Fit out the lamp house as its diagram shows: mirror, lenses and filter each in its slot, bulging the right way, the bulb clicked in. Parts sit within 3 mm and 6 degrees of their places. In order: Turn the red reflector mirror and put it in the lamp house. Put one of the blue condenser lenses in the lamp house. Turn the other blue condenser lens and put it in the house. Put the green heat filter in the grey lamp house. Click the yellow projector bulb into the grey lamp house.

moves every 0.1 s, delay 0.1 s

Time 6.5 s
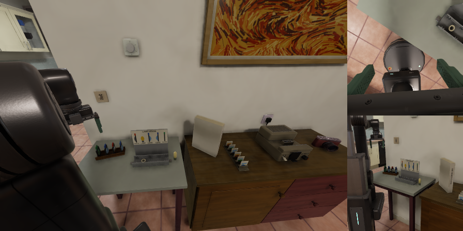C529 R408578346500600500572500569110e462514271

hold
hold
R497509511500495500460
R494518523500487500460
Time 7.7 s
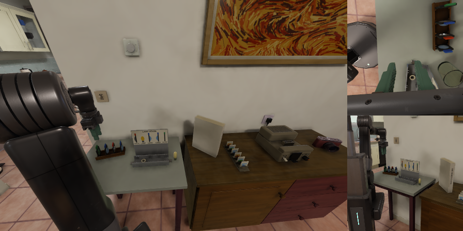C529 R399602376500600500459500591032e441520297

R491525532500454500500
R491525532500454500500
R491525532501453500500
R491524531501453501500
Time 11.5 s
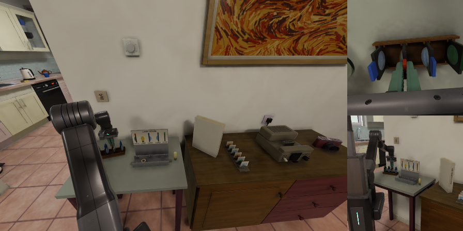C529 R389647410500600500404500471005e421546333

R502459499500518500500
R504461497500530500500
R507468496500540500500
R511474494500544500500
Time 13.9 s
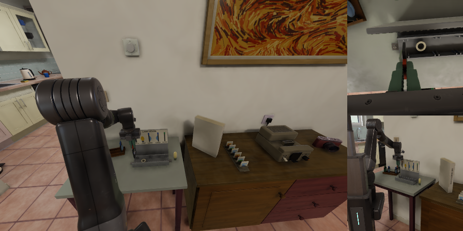C529 R437634389500600500600500509005e447524313

hold
R500499499
hold
hold
R500501499
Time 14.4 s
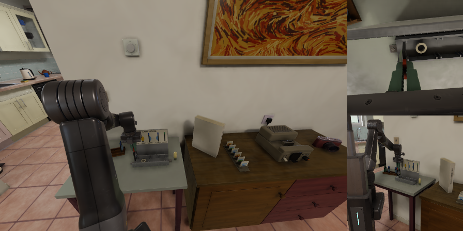C529 R437638389500600500600500509005e447525315

R501503499
R501507498
R500509498
R500511499
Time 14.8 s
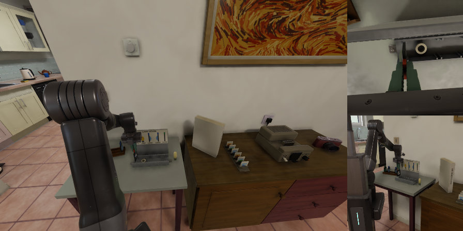C529 R438640389500600500600500509005e447525316

R500511499
R500513499
R500514499
R500511499
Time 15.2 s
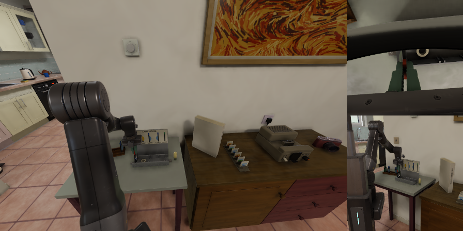C529 R438646389500600500600500509005e446527319

R500505499
hold
hold
R500501499500500500517
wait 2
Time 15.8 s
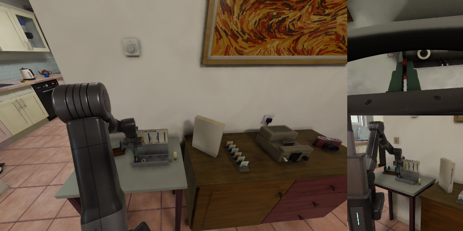C529 R438649389500600500600500509005e445528321

hold
hold
hold
R500492498
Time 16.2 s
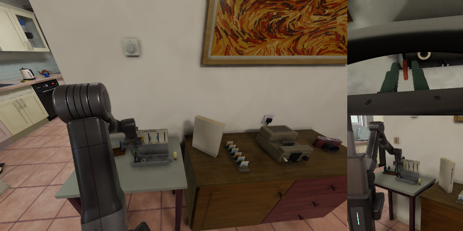C529 R438649389500600500600500509022e445528321

R500480498
R494470497500499500500
R485467494500498500500
R472474491500496500510
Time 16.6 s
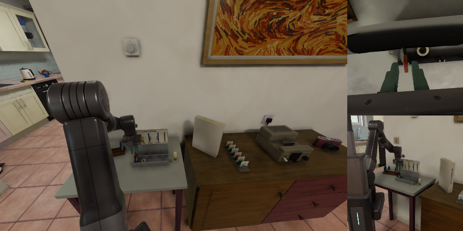C529 R437642389500600500600500509022e446526316

R459486490500494500500
R453495500500494500500
R455499517500494500500
R462500533500493500500
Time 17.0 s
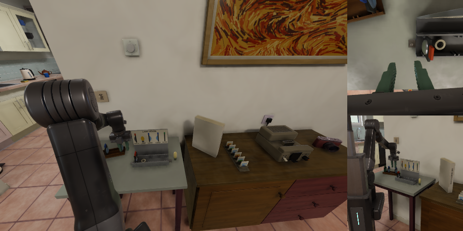C529 R421635387500600500599500517032e441525312

R470500542500493501500
R476500545500494501500
R479501544500496500500
R483505535501497500500
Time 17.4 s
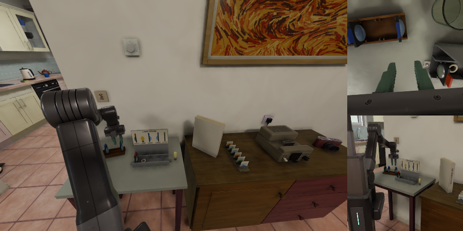C529 R407635403500600500596500526032e432534325

R490512521
R496512508
R499506502
hold
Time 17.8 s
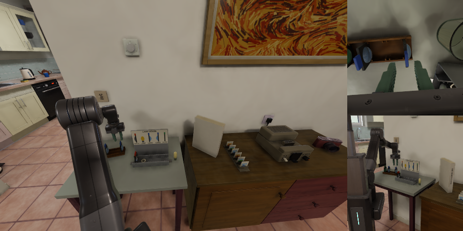C529 R402639414500600500596500529032e428542333

hold
R500510498
R500521498
R500522498
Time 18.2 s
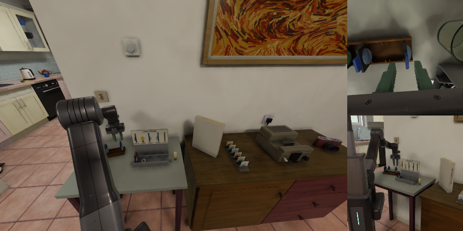C529 R401641414500600500596500529032e427543334

R500515499
R500508499
hold
hold
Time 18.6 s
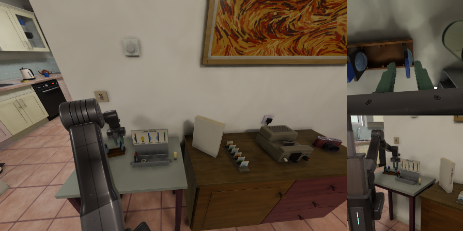C529 R401649414500600500596500529032e426545336

R501499498500500500468
hold
hold
hold
hold
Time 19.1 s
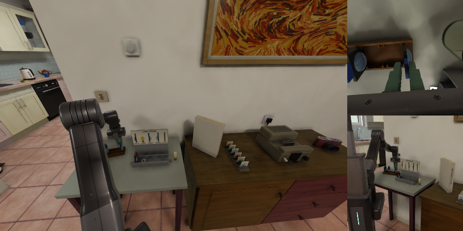C529 R401649414500600500596500529005e426545336

hold
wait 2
R500488499
R500476499
R501462498500501500500
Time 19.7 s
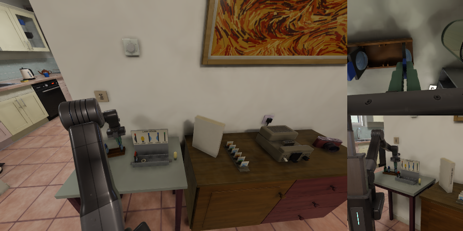C529 R401646414500600500596500529005e427545335

R503452496
R510449487500503500500
R518454476500504500500
R528468464500505500500
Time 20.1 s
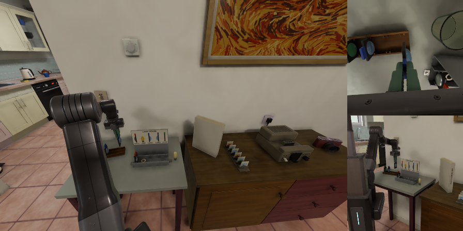C529 R404626410500600500597500526005e431538328

R536483456500505500500
R543494457500505500500
R548498463499505500500
R554499474499505500500
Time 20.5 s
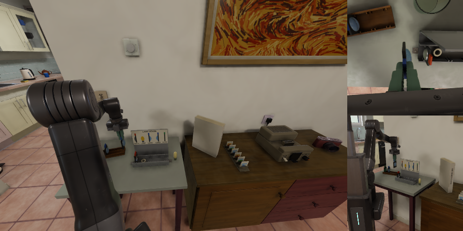C529 R421620393500600501598500519005e442525313

R558500485500505500500
R560503496500505499500
R559508503500505499500
R550523505
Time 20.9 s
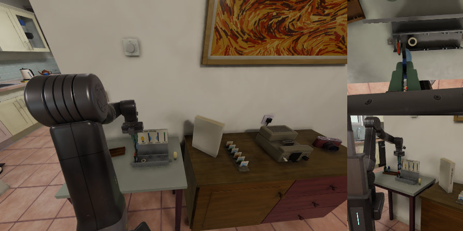C529 R449622389499600500599501510005e454521307

R538537504500502499500
R521539502
R508531500
R501517499
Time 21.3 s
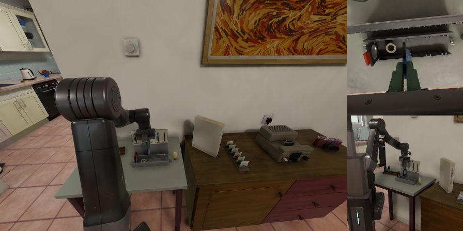C529 R460637390500600500600500508005e456524315

hold
hold
hold
R500501499
R501503499
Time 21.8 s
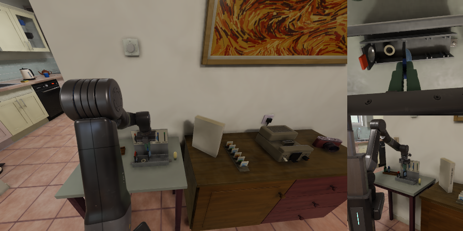C529 R459638391500600500600500508005e455524316

R501507499
R500510499
R499511499
R499511499
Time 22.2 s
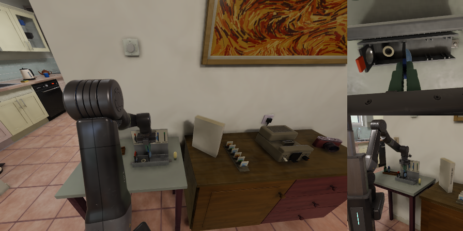C529 R460641391500600500600500508005e455525318

R500512499
R500514498
R500511498
R500506499
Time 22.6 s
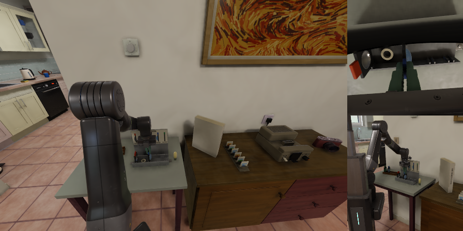C529 R460647391500600500600500508005e455527321

hold
hold
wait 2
R500500499500500500517
hold
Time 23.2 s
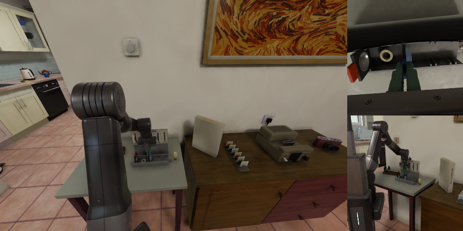C529 R460649391500600500600500508005e455528322

hold
hold
hold
hold
R499491498
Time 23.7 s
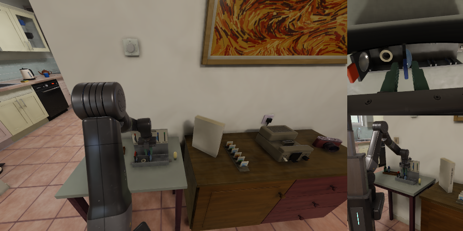C529 R460649391500600500600500508022e455528322

R499477498
R492468495500494500500
R480468490500485500500
R471476487500474500500
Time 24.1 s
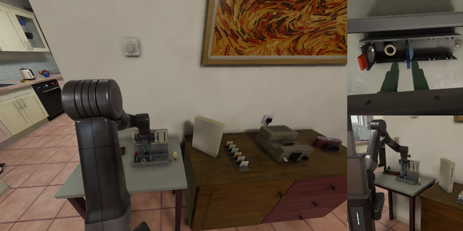C529 R456638389500600500598500519022e454524314

R468489486500463500500
R467497487500456500510
R467500489500455500500
R467500492500455500500
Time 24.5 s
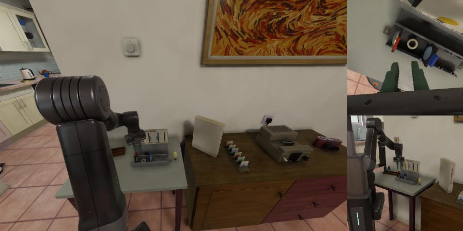C529 R444635384500600500576499565023e451522310

R467499497500454500500
R467499501500454501500
R467500504499455501500
R467500506500455500500
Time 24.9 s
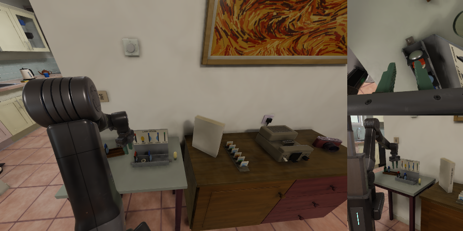C529 R429635383500600500517500598032e446523309

R467499508500455500500
R468499510500455500500
R469499512500454501500
R470500513500454501500
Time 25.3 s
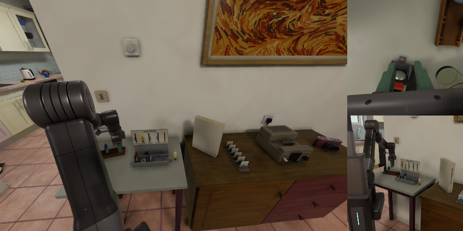C529 R415635387500600500452500588032e439526313

R471500514500455500500
R470499514501455500500
R470499514501454501500
R470499515500454501500
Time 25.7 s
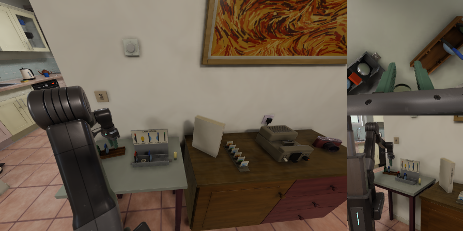C529 R400635394500600500404500529032e431531319

R468499517500455500500
R463500519500462500500
R457500521500475500500
R462504519500487501500
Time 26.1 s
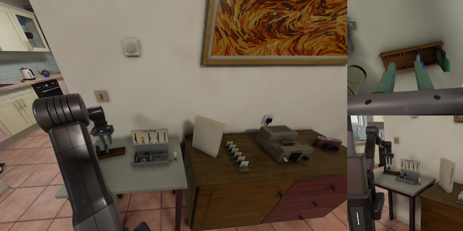C529 R387635402501600500402500478032e424537324

R475512513
R489513506
R496507501
hold
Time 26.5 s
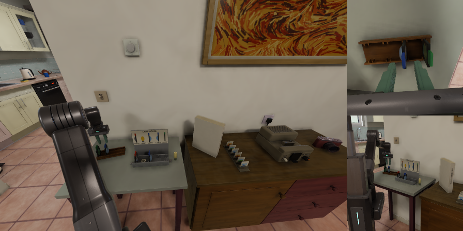C529 R377640406500600499404500471032e417546330

R501499499
hold
R501505499
R500515499
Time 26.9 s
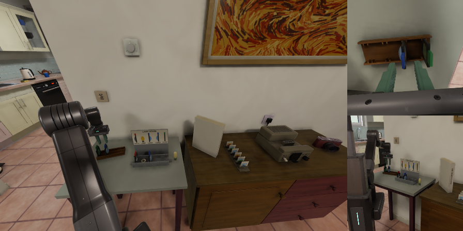C529 R377641407500600500404500472032e416546330

R500521499
R500519500
R501512499
R501504499
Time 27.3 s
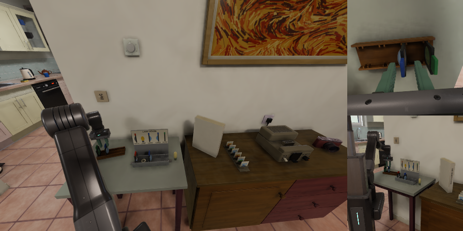C529 R377648407500600500404500472032e415548332

hold
R500499499501500500468
hold
hold
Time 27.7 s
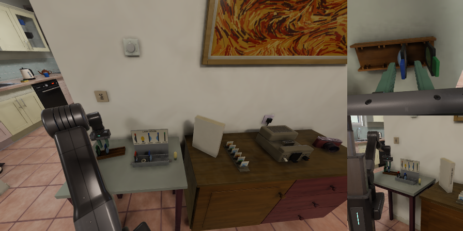C529 R377649406500600500404500472030e415549332

hold
hold
hold
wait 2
R500489499
